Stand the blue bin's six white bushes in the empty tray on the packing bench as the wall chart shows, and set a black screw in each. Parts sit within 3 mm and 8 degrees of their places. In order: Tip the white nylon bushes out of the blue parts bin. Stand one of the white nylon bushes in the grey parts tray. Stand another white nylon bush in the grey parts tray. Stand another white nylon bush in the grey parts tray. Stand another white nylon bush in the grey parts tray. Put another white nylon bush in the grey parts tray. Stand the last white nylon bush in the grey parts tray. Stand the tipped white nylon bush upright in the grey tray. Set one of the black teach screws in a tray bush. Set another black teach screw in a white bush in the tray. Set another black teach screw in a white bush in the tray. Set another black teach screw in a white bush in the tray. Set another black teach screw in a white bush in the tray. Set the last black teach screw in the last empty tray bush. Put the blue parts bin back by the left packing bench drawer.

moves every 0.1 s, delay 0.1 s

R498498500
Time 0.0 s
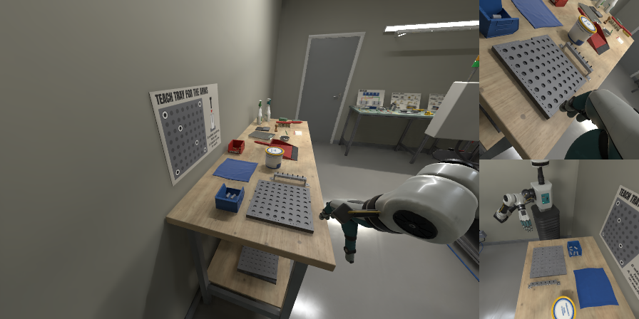C529 R562593315500600500497500600096t515488623i521606624m504606625r487607622l472604602e618589255 E498525

R498496500
R498490499e502490496
R498483499e501483495
R498475499e500476494
R498471499e498476497
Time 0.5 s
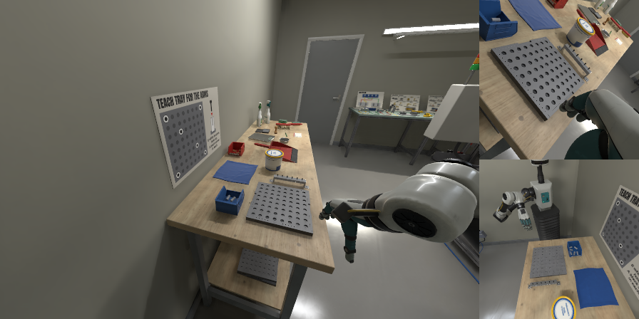C528 R562593317500600500497500600096t515488623i521606624m504606625r487607622l472604602e617590257 E498525

R498466499e497475501
R498467500e497475501
R498471500e499475499
R498474501e500475496
R498475500e501475495
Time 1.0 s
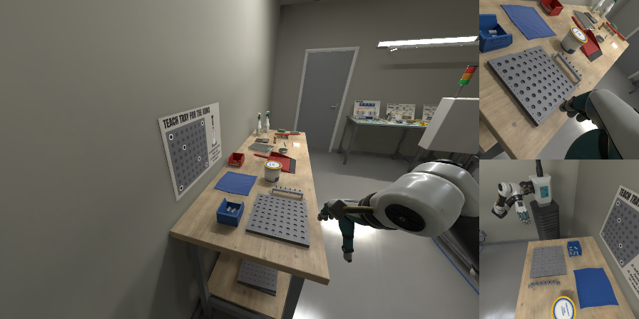C526 R562592320500600500497500600096t515488623i521606624m504606625r487607622l472604602e615594262 E498525

R498475500e501475495
R498474500e501475496
R498475500e502475495
R498476500e502475495
R498480500e504476492
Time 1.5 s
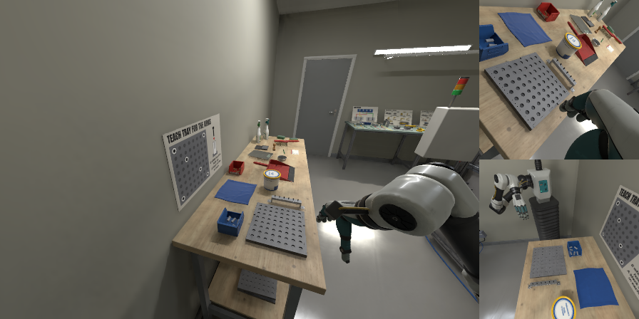C525 R562593322500600500497500600096t515488623i521606624m504606625r487607622l472604602e613596264 E498525

R498486500e504479491
R499493500e505486490
hold
hold
hold
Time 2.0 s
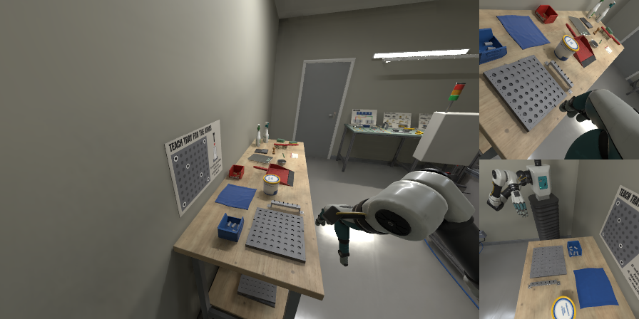C525 R562596323500600500497500600096t515488623i521606624m504606625r487607622l472604602e614595263 E498525

hold
hold
B501499504
B502497513
R498498501 B504495526
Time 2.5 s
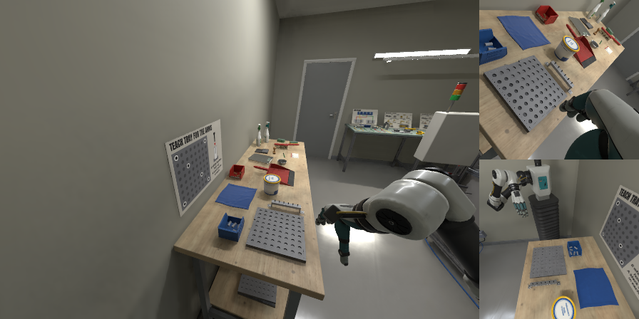C525 R562595323500600500497500600096t515488623i521606624m504606625r487607622l472604602e614595263 E498525

B506492539
B508490551
B509488561
B510487569
B512485576
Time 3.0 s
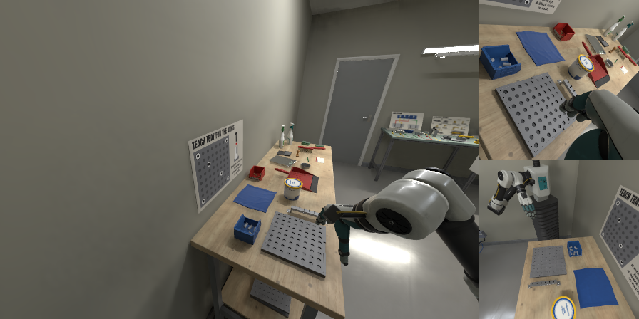C525 R562595323500600500497500600096t515488623i521606624m504606625r487607622l472604602e614595260 E498525

B513484579
B513484581
B512485581
B512486576
B511486571
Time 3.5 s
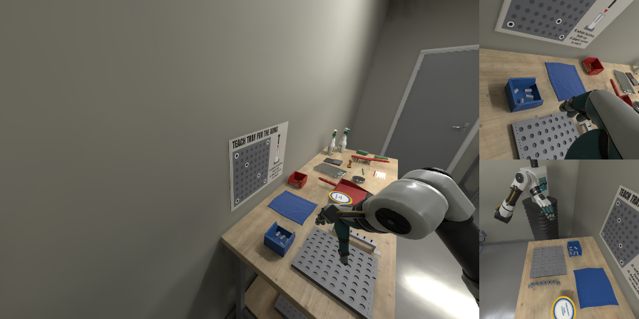C525 R562596323500600500497500600096t515488623i521606624m504606625r487607622l472604602e613595264 E498525

B510487562
B508490552
B506492540
B504494528
B502497514
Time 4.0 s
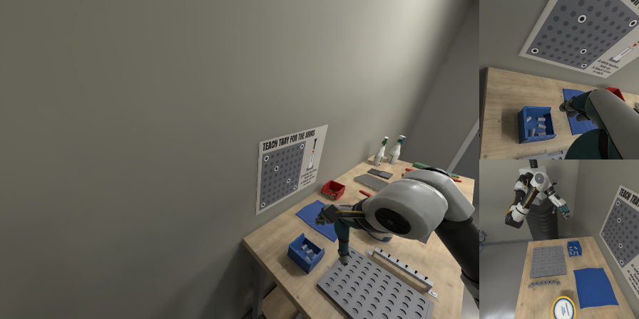C525 R562596323500600500497500600096t515488623i521606624m504606625r487607622l472604602e613595263 E498525

hold
hold
hold
hold
hold
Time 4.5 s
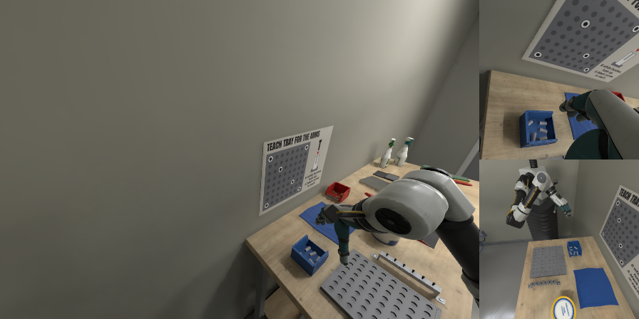C525 R562595323500600500497500600096t515488623i521606624m504606625r487607622l472604602e614595264 E498525

E496503
E477514
E446534
E411555
E386571
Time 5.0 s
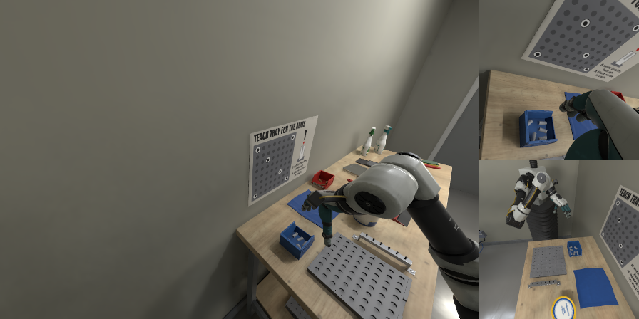C529 R550594330500600500485500599096t515488623i521606624m504606625r487607622l472604602e608593276 E492529

E378576
E388570
E417552
hold
hold
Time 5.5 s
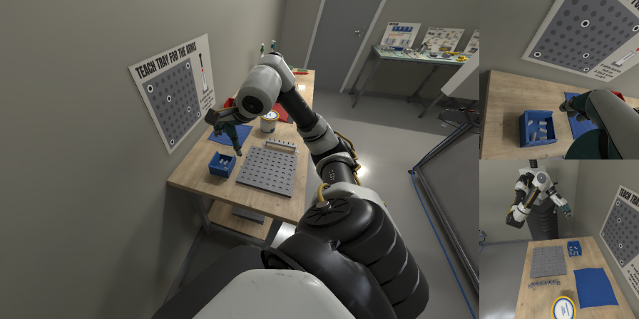C549 R487585343500600500436500576096t515488623i521606624m504606625r487607622l472604602e565585328 E460548

hold
hold
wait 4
R498499498
R497499496498500501500
R495500494497501502500
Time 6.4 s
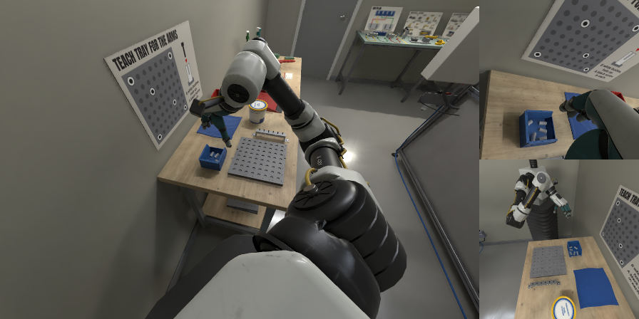C551 R482585342500600500432500573096t515488623i521606624m504606625r487607622l472604602e560585331 E457550

R494501493495501503500
R493502491494501504500
R492502488492501505500
R490502486490502506500
R489503484488503507500
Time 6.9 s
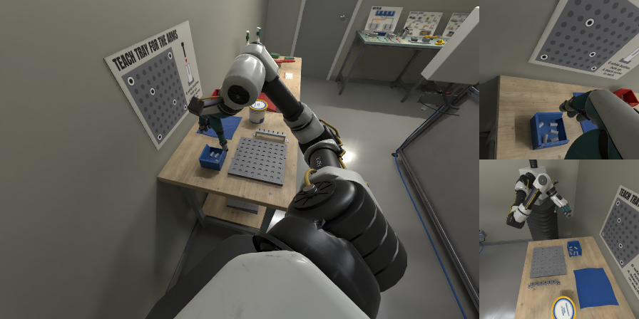C551 R479586338493599490433503574096t515488623i521606624m504606625r487607622l472604602e560586330 E457550

R488503482486503508500
R487502480485504508500
R487501478483504509500
R486500476480505509500
R486499475478506509500
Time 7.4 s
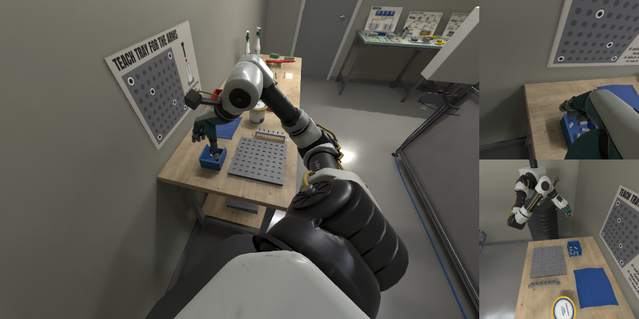C551 R473587328479592466437513576096t515488623i521606624m504606625r487607622l472604602e561590328 E457550

R486497474475507509500
R486495474473507509500
R487493474471508508500
R487491474469509507500
R488488475466510506500
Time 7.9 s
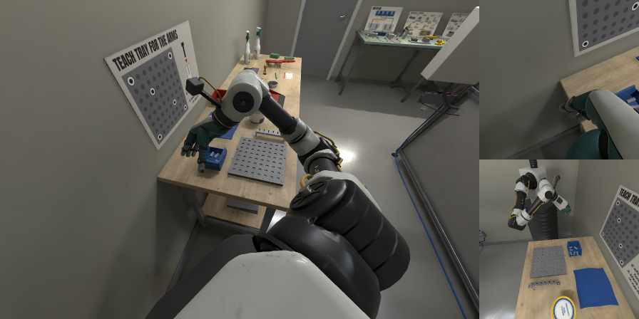C551 R467585316463569438442535573096t515488623i521606624m504606625r487607622l472604602e560594326 E457550

R489485476463510505500
R491482479461510504500
R492479482459511503500
R494477486456511501500
R495476489453510499500
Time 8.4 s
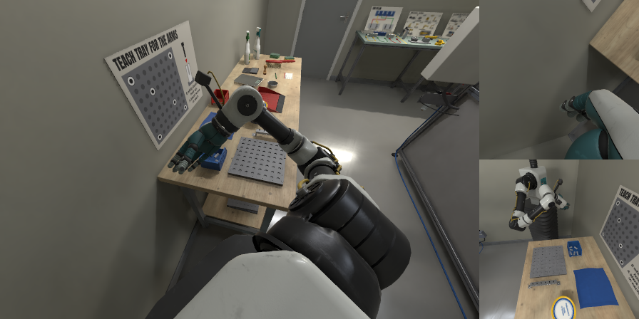C551 R462575304445513418450573546096t515488623i521606624m504606625r487607622l472604602e562600320 E457550

R497475494450509497500
R498475499449507495500
R500475504447506493500
R501475509445504492500
R503477514443502491500
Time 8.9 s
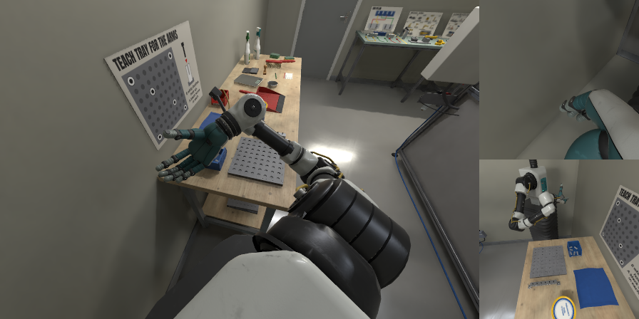C551 R461561305433455441459589479096t515488623i521606624m504606625r487607622l472604602e565606314 E457550

R504479518442499490500
R506482521442496489500
R508483523442492489500
R510484524443488490500
R512484524445484492500
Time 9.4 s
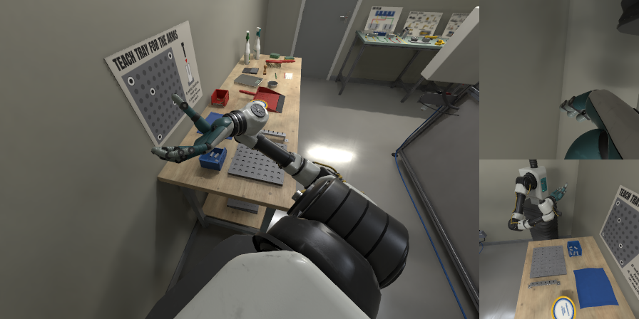C551 R464552315424436490473545415096t515488623i521606624m504606625r487607622l472604602e567609309 E457550

R514484523447480494500
R516484522449477495500
R516485523451475496500
R517487524452473498500
R517490525453472500500
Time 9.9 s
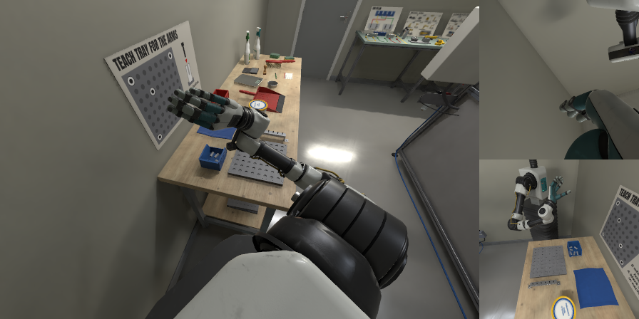C551 R472545329413452514511455411096t515488623i521606624m504606625r487607622l472604602e568611305 E457550

R516493527454470501500
R516495528456469502500
R516498530457468504500
R516501530457467506500
R515505531458467508500
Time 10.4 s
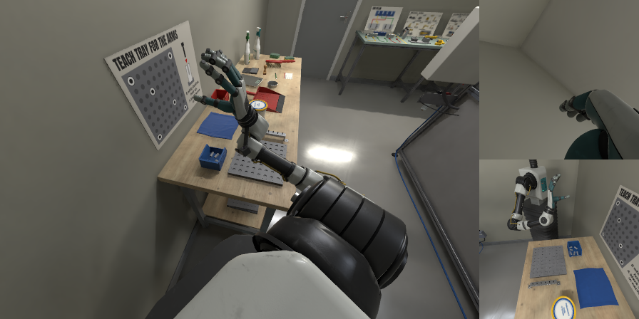C551 R480544343410457501542411480096t515488623i521606624m504606625r487607622l472604602e569612302 E457550

R515508531459467510500
R514511532461468511500
R513514531462468513500
R512517531464468515500
R511520530465469517500
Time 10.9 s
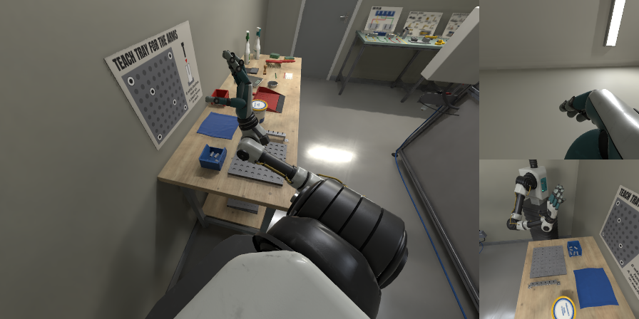C551 R487548357421440488545429555096t515488623i521606624m504606625r487607622l472604602e571612300 E457550

R509523530465470519500
R508526528466472519500
R507529526467473520500
R505531524469474521500
R504532521470476522500
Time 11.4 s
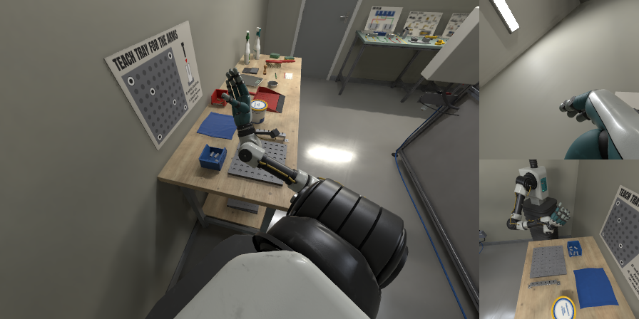C551 R494561373452412500514492599096t515488623i521606624m504606625r487607622l472604602e571614298 E457550

R502534519471478522500
R500535516471479522500
R499535513473481523500
R498534510474483522500
R497534508475484522500
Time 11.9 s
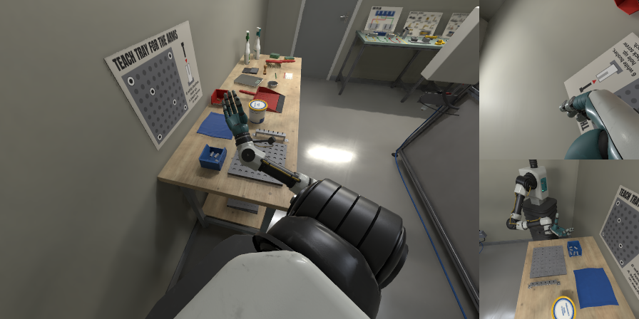C551 R496576382480406529477533592096t515488623i521606624m504606625r487607622l472604602e572614296 E457550

R496533506476486521500
R495532504478488521500
R495531502479489520500
R494528500480490519500
R494526498481491517500
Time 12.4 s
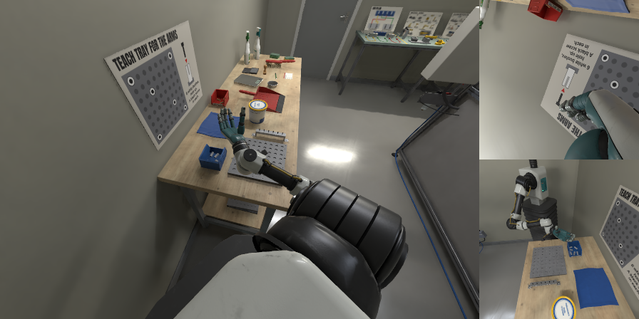C551 R496593386502421561443549565096t515488623i521606624m504606625r487607622l472604602e572615294 E457550

R494524497482492516500
R494522496484493515500
R494519495486494514500
R493517495487495513500
R494515495488496511500
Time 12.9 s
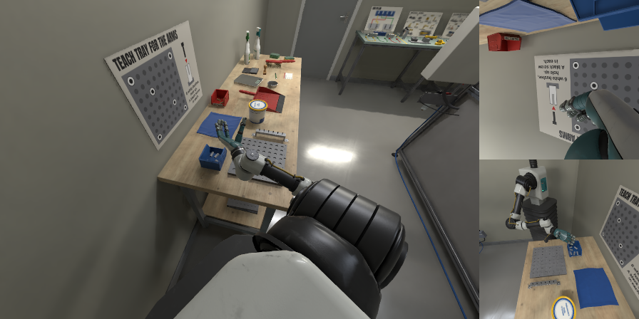C551 R494606386511443582422546543096t515488623i521606624m504606625r487607622l472604602e574614294 E457550

R495513496489497510500
R496511496491498508500
R496508496493498507500
R496506497495498505500
R497503498497499503500
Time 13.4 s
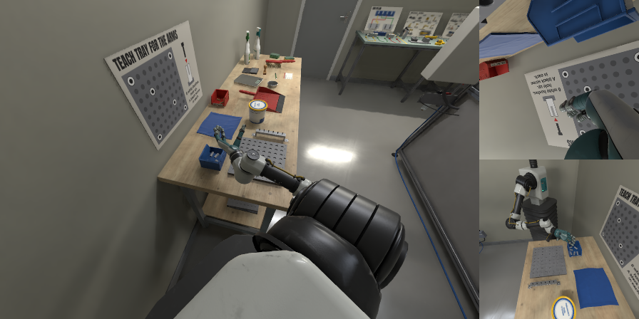C551 R492614384515460591413539531096t515488623i521606624m504606625r487607622l472604602e574614293 E457550

R498501499498499501500
hold
R499499499500500500500
hold
hold
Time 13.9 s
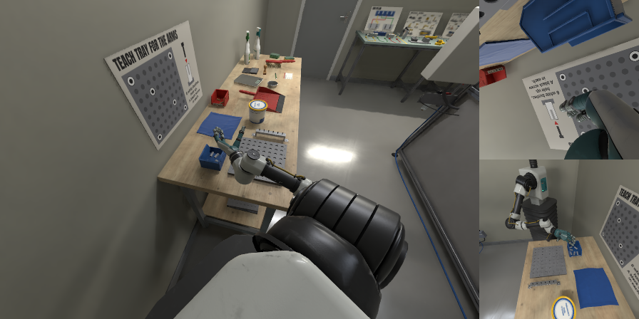C551 R491615384514464592412538528096t515488623i521606624m504606625r487607622l472604602e574614293 E457550

hold
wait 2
R498497499
R497497499
hold
hold
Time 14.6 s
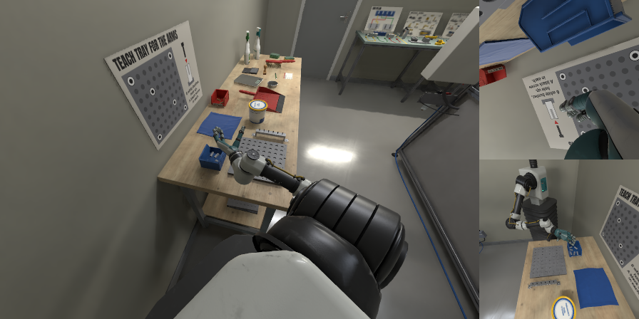C551 R491615384515464592412537529096t515488623i521606624m504606625r487607622l472604602e574615293 E457550

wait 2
R499497500501500499500
R497494500504499497500
R495490500507499494500
R493486501511498491500
R491482501515498487500
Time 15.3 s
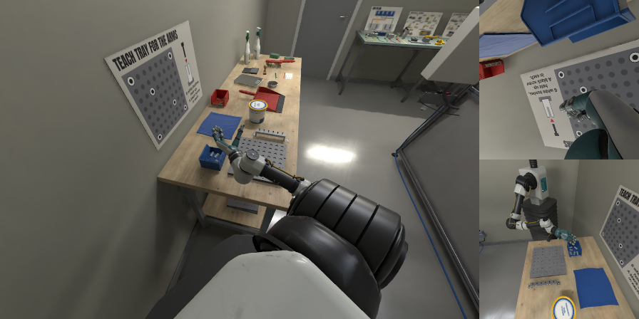C551 R489611384511455589414541531096t515488623i521606624m504606625r487607622l472604602e573615293 E457550

R489478500518498484500
R487475498522499481500
R484473496525500478500
R482472494528500474500
R479472491531501472500
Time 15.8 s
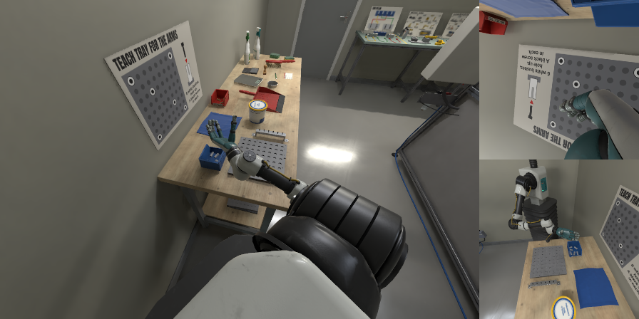C551 R482599382489426566430553548096t515488623i521606624m504606625r487607622l472604602e569618292 E457550

R477473489534502469500
R474476486536504467500
R472479483538506465500
R470484482540507464500
R469490481541508462500
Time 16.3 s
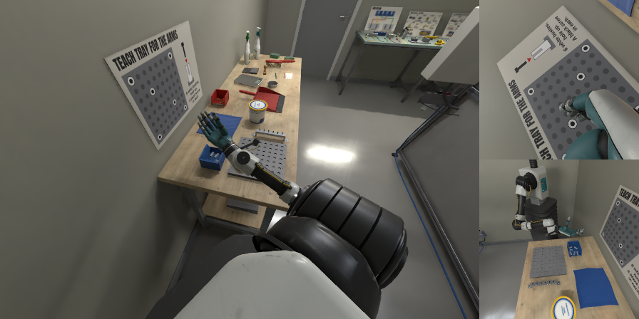C551 R470588375451416523459546579096t515488623i521606624m504606625r487607622l472604602e564622291 E457550

R468497482542510461500
R469503484542511461500
R470509487542511461500
R472513490542511460500
R476518494540511460500
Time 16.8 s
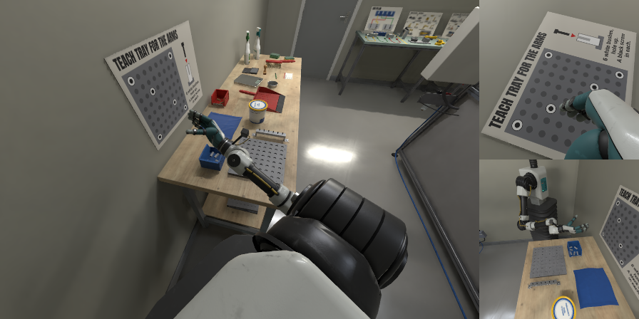C551 R453593366406468488491490599096t515488623i521606624m504606625r487607622l472604602e553626289 E457550

R480522498539510461500
R485524502537510462500
R489523505535509464500
R493523508532509465500
R496521509529508467500
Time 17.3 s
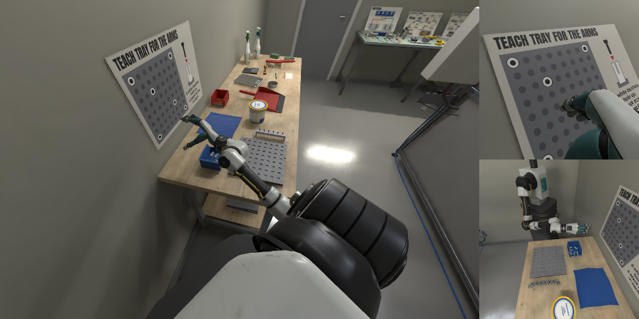C551 R446607368406533505483441579096t515488623i521606624m504606625r487607622l472604602e545629288 E457550

R500519510526507469500
R502517510523506472500
R504514510520505475500
R505511509516504478500
R505508507513504481500
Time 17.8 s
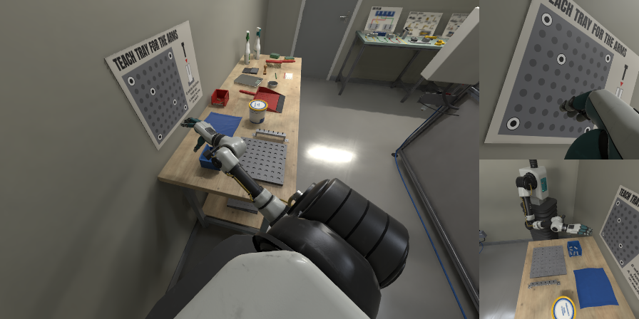C551 R449617374431565532459428556096t515488623i521606624m504606625r487607622l472604602e538630287 E457550

R505506506510503485500
R503504504508502489500
R502501502505501494500
hold
R500499499
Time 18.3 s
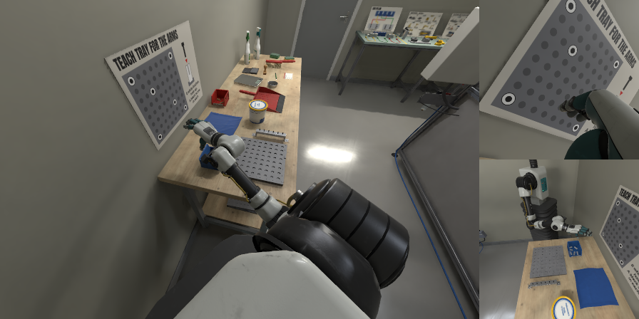C551 R451619377443571542449430549096t515488623i521606624m504606625r487607622l472604602e536631286 E457550

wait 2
R500499499500500499500
Rt500503501i500497501m500496500r500497500l500498501
R504501499503498495500t500512501i500488501m500488500r500488500l500491505
R510504499506496489500m500488500r500488500
R516507499509495483500t500512500i500488500m500488500r500488500l501493503
